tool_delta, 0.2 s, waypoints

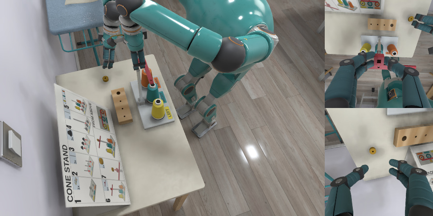R -233 833 708, -27 93 -26, 27 -18 -94, 47, tips 0 -33 145, 12 31 146, -12 31 147. L -77 665 566, 2 100 -1, -29 1 96, 17, tips 0 18 145, 12 -16 146, -12 -16 147. Base. Camera 964, 2 87 49, 100 -2 0

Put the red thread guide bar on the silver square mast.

R500500500500500500501t500500500i500500500m500500500 L500500506500500500485t500485494i500510496m500512496 B500500500
